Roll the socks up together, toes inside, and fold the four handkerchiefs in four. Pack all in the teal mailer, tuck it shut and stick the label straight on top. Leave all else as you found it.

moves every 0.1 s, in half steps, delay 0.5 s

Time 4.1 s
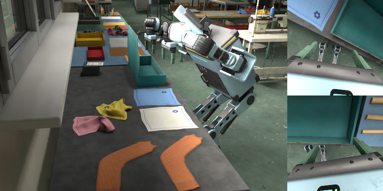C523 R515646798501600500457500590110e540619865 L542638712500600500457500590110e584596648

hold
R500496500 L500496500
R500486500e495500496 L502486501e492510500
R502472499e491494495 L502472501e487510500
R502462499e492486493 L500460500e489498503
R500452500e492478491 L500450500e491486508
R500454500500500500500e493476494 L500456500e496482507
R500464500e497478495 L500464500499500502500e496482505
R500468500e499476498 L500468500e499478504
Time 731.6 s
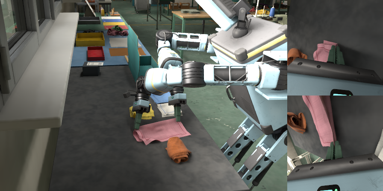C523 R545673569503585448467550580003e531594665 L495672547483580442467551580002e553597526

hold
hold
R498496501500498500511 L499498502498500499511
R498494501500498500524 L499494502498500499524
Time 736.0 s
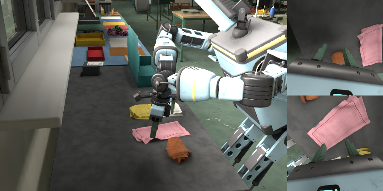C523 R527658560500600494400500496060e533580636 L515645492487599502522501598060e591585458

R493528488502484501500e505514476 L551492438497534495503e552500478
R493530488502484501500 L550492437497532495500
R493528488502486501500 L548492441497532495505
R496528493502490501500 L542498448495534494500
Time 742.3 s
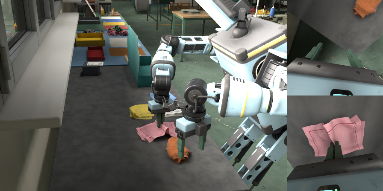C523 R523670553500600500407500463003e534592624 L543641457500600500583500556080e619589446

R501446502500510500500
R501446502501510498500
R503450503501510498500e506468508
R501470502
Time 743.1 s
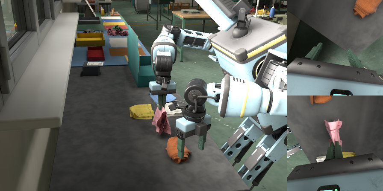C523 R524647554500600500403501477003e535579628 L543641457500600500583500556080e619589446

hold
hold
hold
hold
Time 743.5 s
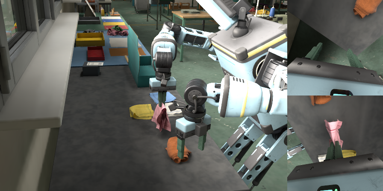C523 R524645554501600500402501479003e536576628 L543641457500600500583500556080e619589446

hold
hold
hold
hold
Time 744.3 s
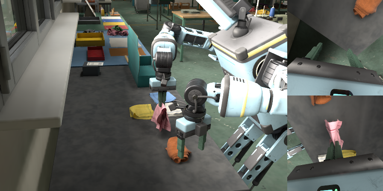C523 R524645554501600500402501478003e536576628 L543641457500600500583500556080e619589446

R505484526500524500500
R506478531500528500500
R506478531500528500500
R506480531500528500500
R505480533500528500500e503474532
R505480533500528500500
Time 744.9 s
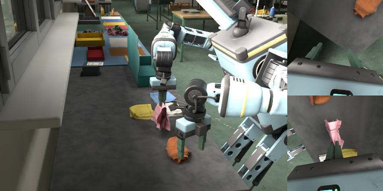C523 R524644556500600500401500484003e535576630 L543641456500600500583500556080e619589446

R508478531500528500500
R506478531501528498500
R505480533501528498500
R506480531500528500500
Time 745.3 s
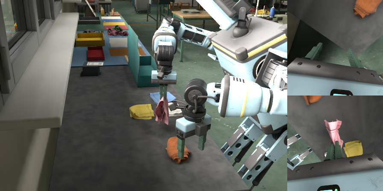C523 R526639564500600500400500508003e535570638 L543641456500600500583500556080e619589446

R506480531500526500500
R506478531500526500500e510476530
R505480533500528500500e512474531
R506486537500528500500
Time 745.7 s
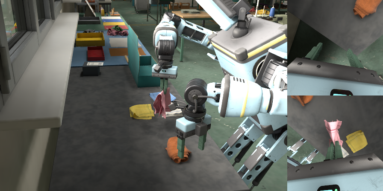C523 R527635570500600500404500526003e536566644 L543641457500600500583500556080e619589446

R504492543501528498500
R504494545501530498500
R502496544500530500500
R502496544500528500500
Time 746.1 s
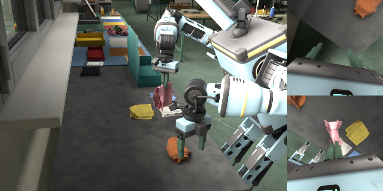C523 R528629578500600500412500548003e538561652 L543641456500600500583500556080e619589446

R504496545500528500500e514488539
R504496545500528500500e516486538
R504494545500528500500
R504494545501530498500
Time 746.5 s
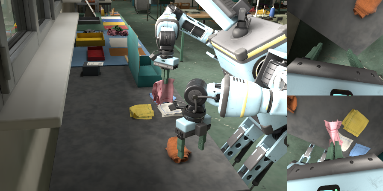C523 R529628586500600500423500564003e539559659 L543641457500600500583500556080e619589446

R504496545502530501500
R504496545502528501500e513504541
R502494544500528500500e509516546
R502494544500528500500e511516549
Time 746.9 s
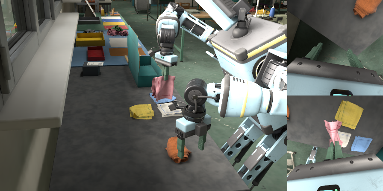C523 R530627596500600500438500579003e542557668 L543641457500600500583500556080e619589446

R504496545500528500500e512516545
R504496543500530500500e512520545
R503496540501528498500e513518541
R503498526501516498500
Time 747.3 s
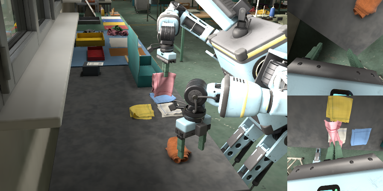C523 R531626605500600500457500590003e545556677 L543641456500600500583500556080e619589446

R502500509
hold
hold
hold
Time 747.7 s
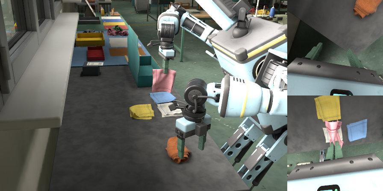C523 R532625616500600500480500598003e548561690 L543641457500600500583500556080e619589446

hold
B500497500
B500492500
B500487500
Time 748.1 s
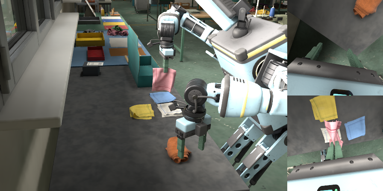C523 R532625617501600500482500598003e549561691 L543641456500600500583500556080e619589446

B500482500
B499478500
B499474501
R499500502499502502500 B500471501
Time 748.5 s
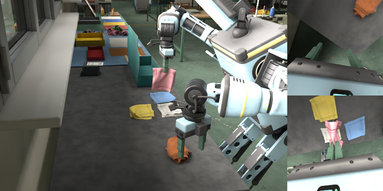C523 R532625617501600501482500598003e549561691 L543641457500600500583500556080e619589446

R499500502 B500468500
R499500502500500500500 B499465500
R500500500 B499464500
B499463501
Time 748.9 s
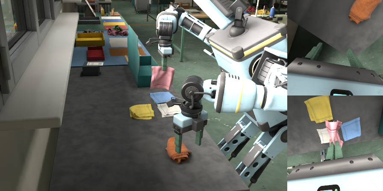C523 R530625627501600500482500598003e547561701 L542641467500600500582500557080e618589456

B500463501
B500464500
B499466500
R500500500 B499468500
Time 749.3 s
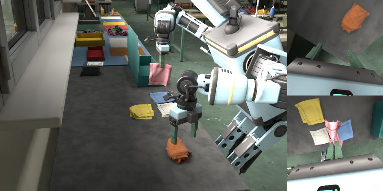C523 R528625642500600500482500598003e545561716 L539641482500600500582500557080e615589471

B499471501
B500474500
B500478500
B500482500
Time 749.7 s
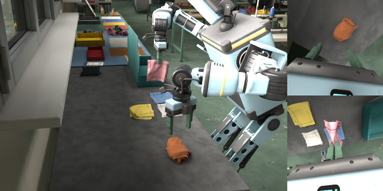C523 R525625657500600500482500598003e542561731 L536641497500600500582500557080e613589486

B500487501
B500491500
hold
hold
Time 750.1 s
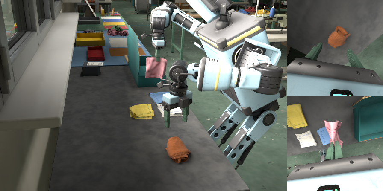C523 R523625669500600500482500598003e540561742 L535641508500600499582500557080e611589498

hold
hold
hold
hold
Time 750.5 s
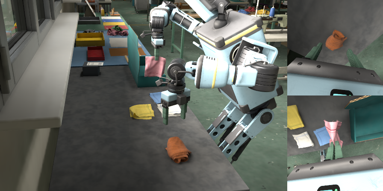C523 R522625673500600500482500598003e539561746 L534641512500600500582500557080e610589501

hold
hold
hold
hold
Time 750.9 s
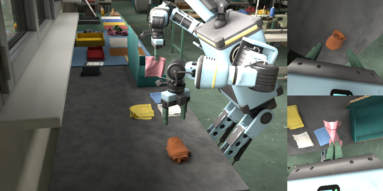C523 R522625672500600500482500598003e539561746 L534641512500600500582500557080e610589502

hold
hold
hold
hold
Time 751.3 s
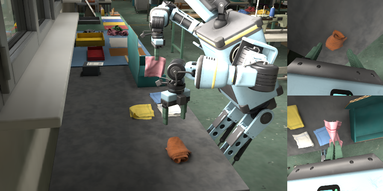C523 R522625673500600500482500598003e539561746 L534641512500600500582500557080e610589502

hold
hold
hold
hold
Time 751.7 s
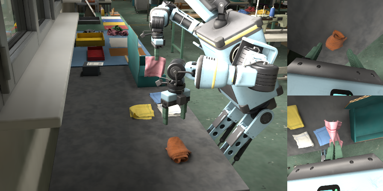C523 R522625673500600500482500598003e539561746 L534641512500600500582500557080e610589502

hold
R495500532
R491500566
R489500580e532540570
R489500580e532544563
R488502578e537534559
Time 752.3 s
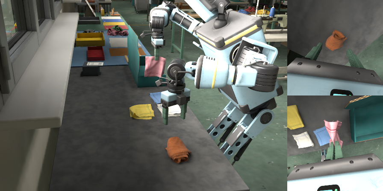C523 R522625673500600500482500598003e539561746 L534641512500600500582500557080e610589502

R488500576
R490500578
R488500578500502500500
R486506575
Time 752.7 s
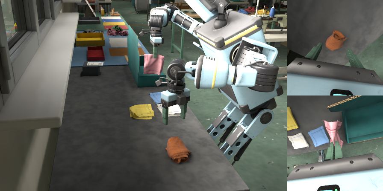C523 R520625686500600500482500598003e544566756 L534641512500600500582500557080e610589502

R486514575
R486518575500500500500
R487518573498500499500
R487518573
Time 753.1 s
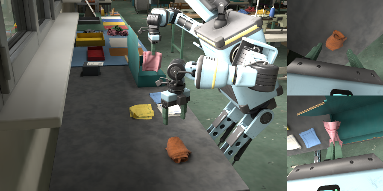C523 R518625703500600500482500598003e552574769 L534641512500600500582500557080e610589502

R487516573498500499500
R486516575
R488518571
R491526552498502499500
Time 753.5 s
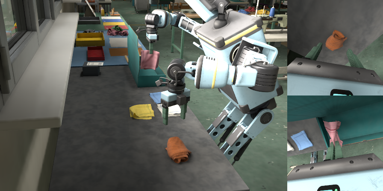C523 R515628719500600498482502598003e562582778 L534641512500600500582500557080e610589502

R494534529
R496538520498500499500
R497538518
R497538518496500499500
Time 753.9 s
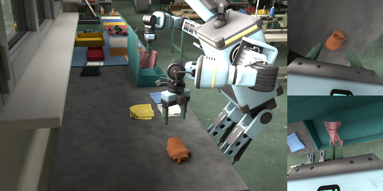C523 R512632735501600497482504598003e570588783 L534641512500600500582500557080e610589502

R497538516
R499534512
R499528504499500502500
R500524500
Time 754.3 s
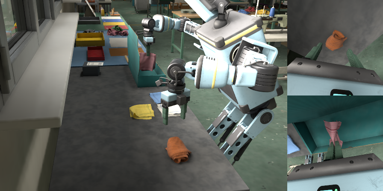C523 R511639742501600495482505598003e574592785 L534641512500600500582500557080e610589502

R499524502
R497522512498500499500
R495518524496500499500
R496514528494500498500
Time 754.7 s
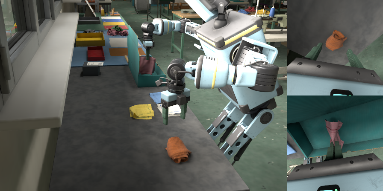C523 R510648744501600493482507598003e576594786 L534641512500600500582500557080e610589502

R495516530494500500500
R495518532490500499500
R494520534486500498500
R494520536486500498500
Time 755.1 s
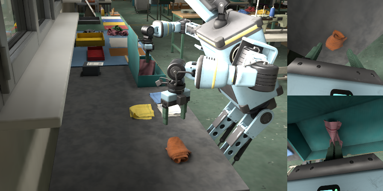C523 R510652747502600492482508598003e577595786 L534641512500600500582500557080e610589502

R493520538485500496500
R494522536484500497500
R494524534484500497500
R494526534484500497500
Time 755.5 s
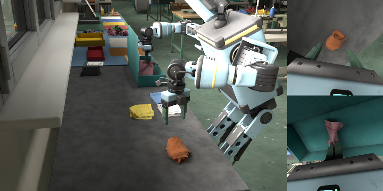C523 R509656754503599484482516597003e579596787 L534641512500600500582500557080e610589502

R495524532482500497500
R496526528482500497500
R495526526482500497500
R495528526482500497500
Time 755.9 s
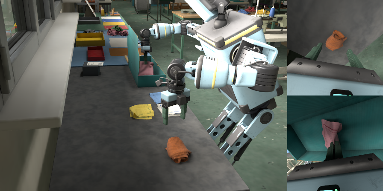C523 R507661761505596472483528594003e579597787 L534641512500600500582500557080e610589502

R495526524485500496500
R498522520487500496500
R497514516490500497500e478498491
R498512514492500500500
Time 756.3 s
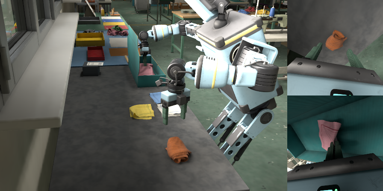C523 R506666768507591459483541590003e576597786 L534641512500600500582500557080e610589502

R497510512492500500500
R499512512490500497500
R499512512490500497500
hold
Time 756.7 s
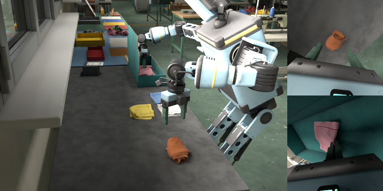C523 R505671772510586450485551585003e570598784 L534641512500600500582500557080e610589502

hold
hold
hold
R499498502500500500510
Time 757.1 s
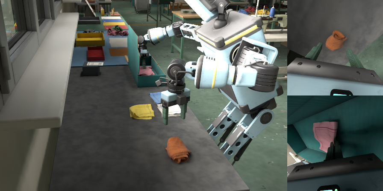C523 R505673775510582444485557581003e565599781 L534641512500600500582500557080e610589502

R499496502500500500524
R499494502
R499492502502500501516
R499492504
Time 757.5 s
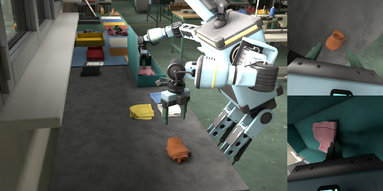C523 R505674775510582444485557581003e565599781 L534641512500600500582500557080e610589502

R499490502502500501500
R500476500508500500500
R500460500516500503500
R501452498517500505500
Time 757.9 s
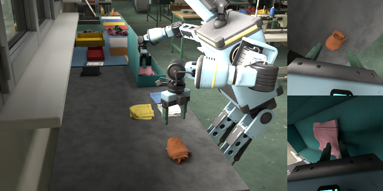C523 R505673776510582444485557581034e565599781 L534641512500600500582500557080e610589502

R501452498518500503500
R501452498518500503500
R499454496518500503500
R504456480518500503500
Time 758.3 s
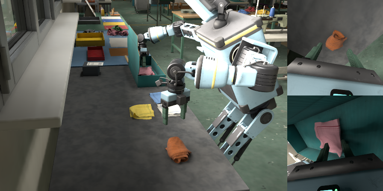C523 R504667776509586450484551585041e569597783 L534641512500600500582500557080e610589502

R507458462518500503500
R510460453518500503500
R510462453516500503500
R511462455516500503500
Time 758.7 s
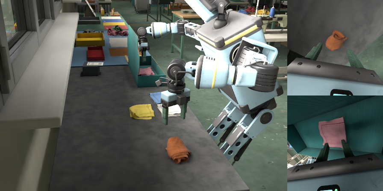C523 R505658776507592460483540590041e575596785 L534641512500600500582500557080e610589502

R511462455518500503500
R510460453518500503500
R509462455516500503500
R506478473
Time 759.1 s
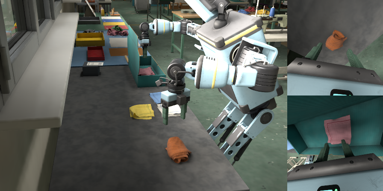C523 R507648766504597475482525595041e580596787 L534641512500600500582500557080e610589502

hold
R500500500500500500500
hold
hold
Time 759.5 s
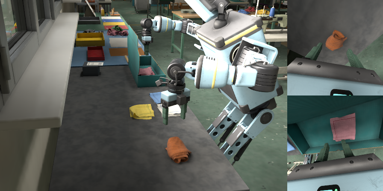C523 R509640757502599489482512598041e580595787 L534641512500600500582500557080e610589502

hold
hold
R505502470
R511502441502500501500
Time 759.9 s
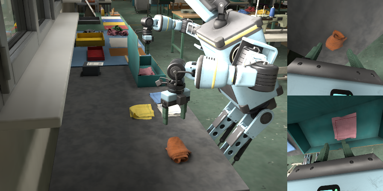C523 R509639756502599490482510598041e579595787 L534641512500600500582500557080e610589502

R514500429
R514500431502500501500
R513502433502500501500
R513502433502500501500
R514502431502500499500
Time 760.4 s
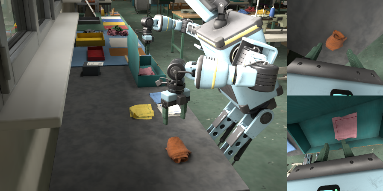C523 R510639753502599490482511598041e579595787 L534641512500600500582500557080e610589502

R514502429502500499500e467480484
R516502432502500501500e466478480
R514502431502500501500e464478481
R516502432502500501500
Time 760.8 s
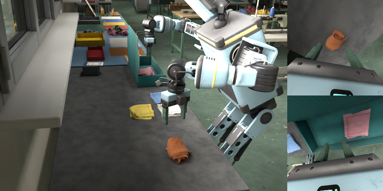C523 R513639737501600492482508598041e573593785 L534641512500600500582500557080e610589502

R514500431502500501500
R513506433
R513508435500498500503
R514508437502498501500
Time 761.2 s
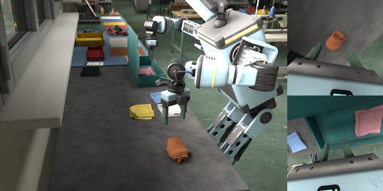C523 R516640722501600495482505598041e565588781 L534642512500600500582500557080e610589502

R514508437e457478462
R515508436
R515508436500500500500
R514510437502500501500
